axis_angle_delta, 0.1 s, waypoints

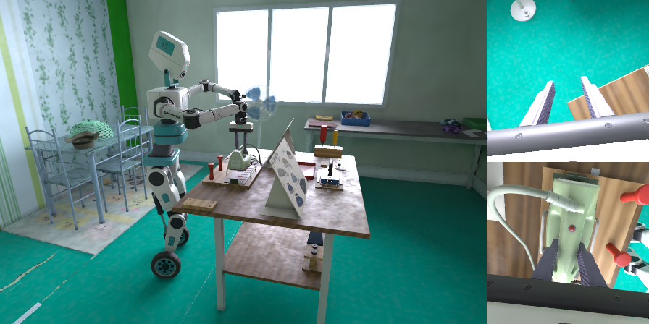R 505 -307 171, 0 0 -100, -96 29 0, 36. L 530 400 196, 24 37 -90, 82 -57 -1, 52. Base. Camera 479 -2008 679, 2 95 -32, 100 -2 0

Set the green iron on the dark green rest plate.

right position: 0.0 0.0 0.3; rotation: -0.88 -0.29 -0.37 0.3; gripper: 0.0
left position: -0.1 0.0 0.1
base: 0.0 -0.1 0.0
